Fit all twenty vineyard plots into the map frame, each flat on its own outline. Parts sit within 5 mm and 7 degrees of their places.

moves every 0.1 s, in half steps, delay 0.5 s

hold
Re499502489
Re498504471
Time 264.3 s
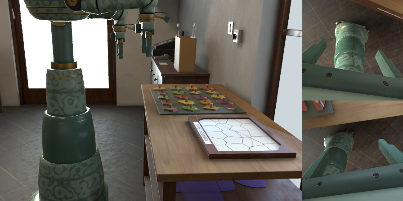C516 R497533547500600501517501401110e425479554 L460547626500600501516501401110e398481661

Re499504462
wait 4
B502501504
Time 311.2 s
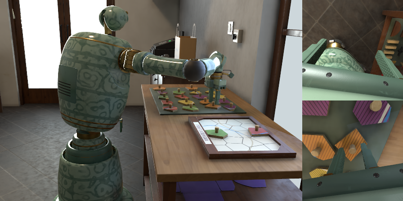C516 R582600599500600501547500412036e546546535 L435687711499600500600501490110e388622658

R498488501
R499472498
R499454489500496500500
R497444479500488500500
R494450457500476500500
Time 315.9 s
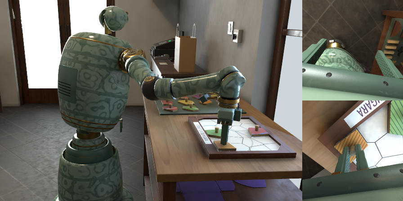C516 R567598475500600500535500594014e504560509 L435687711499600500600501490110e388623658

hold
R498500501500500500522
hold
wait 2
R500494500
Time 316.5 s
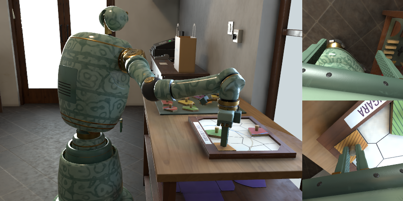C516 R567600475500600500535500594014e504560509 L435687711499600500600501490110e388623658

R500484500
R500472504
R502460512
R504458532500498500500
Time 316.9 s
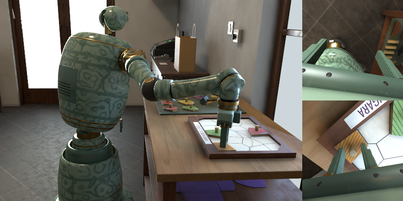C516 R567600475500600500535500594036e504560509 L435687711499600500600501490110e388623658

R507466556500496500500
R508478583500496500500
R508490606500496500500e475492493
R507496621502494499500e481494495
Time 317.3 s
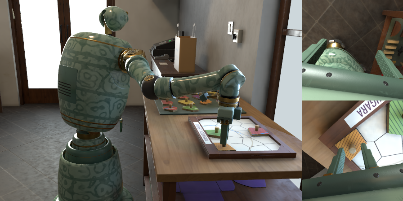C516 R567596475500600500535500594036e504559509 L435687711499600500600501490110e388623658

R505500626502494499500e489492497
R502500628503494501500e499484498
R501500631503494501500e510484501
R497500628503494501500e517480502
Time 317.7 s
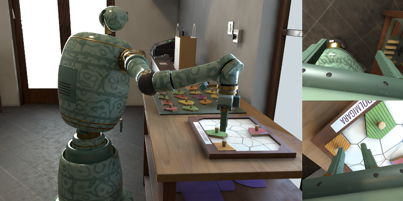C516 R568590489500600499533501594036e501554507 L435687711499600500600501490110e388623658

R495500629503494501500e525482504
R491498629503494501500e537482509
R488500629e544484512
R485500628502494499500e550484515
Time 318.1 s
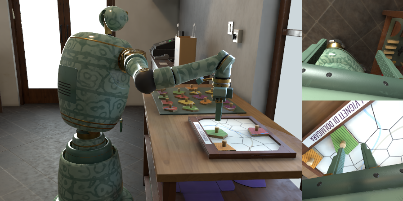C516 R569590515501600499529501596036e498552506 L435687711499600500600501490110e388623658

R481500628502494499500e561482523
R478500627502494499500e570484529
R477500628501494502500e577488534
R474502628503494501500e583494545
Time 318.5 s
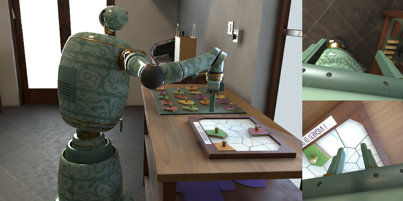C516 R567590542501600500525500597036e503548507 L435687711499600500600501490110e388623658

R471506627502494499500e589502555
R467510624502494499500
R465512624502494499500
R464514615503494501500
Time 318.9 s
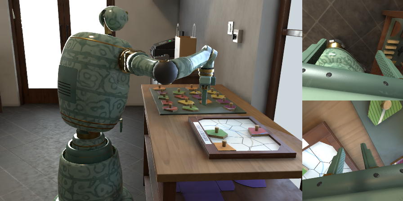C516 R563590568501600500521500598036e515544512 L435687711499600500600501490110e388623658

R469514598
R474510575503496501500
R482506549
R490504527
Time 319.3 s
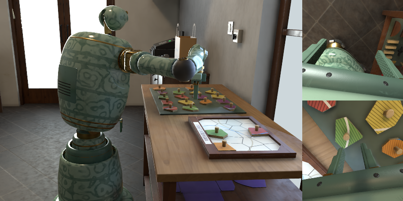C516 R557592594501600500517500599036e534544523 L435687711499600500600501490110e388622658

R496502509500500500500
hold
R500498500
hold
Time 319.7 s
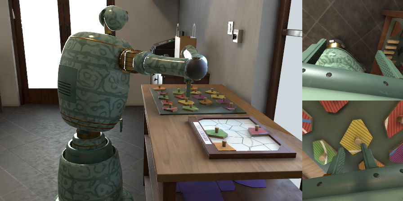C516 R550594613500600500513500599036e548545539 L435687711499600500600501490110e388622658

R500504500
R498512501
R498522501
R498528501
R499526498
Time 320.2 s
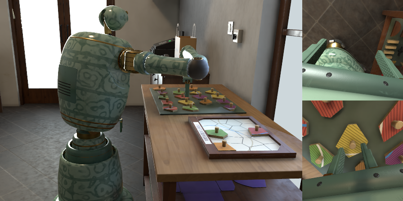C516 R550595615500600500513500599036e550546542 L435687711499600500600501490110e388622658

R497518499
R498508501502500499464
R500502500
hold
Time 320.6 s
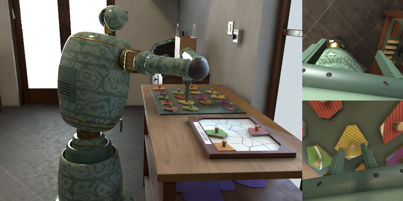C516 R550598615500600500513500599036e550546542 L435687711499600500600501490110e388622658

hold
R498492501
R498478501
R501462495
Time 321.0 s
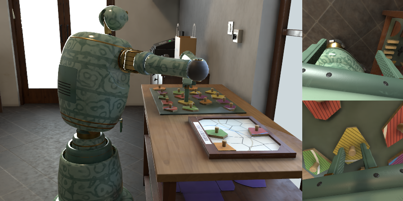C516 R549602615500600501513499599019e550547542 L435687711499600500600501490110e388622658

R504448486
R510446469501502502500
R518454446499504503500
R526470421498506501500
